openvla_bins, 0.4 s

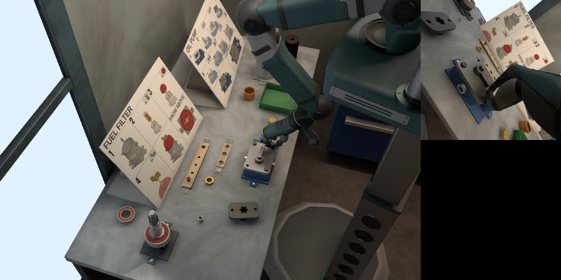R 211 17 1442, 1 51 86, -100 -4 3, 0, tips 16 37 124, 16 56 125, 7 44 66. Camera 1207, -2 -64 -77

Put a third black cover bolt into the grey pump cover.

130 128 128 128 128 128 0 128 128 128 128 128 128 128 128 128
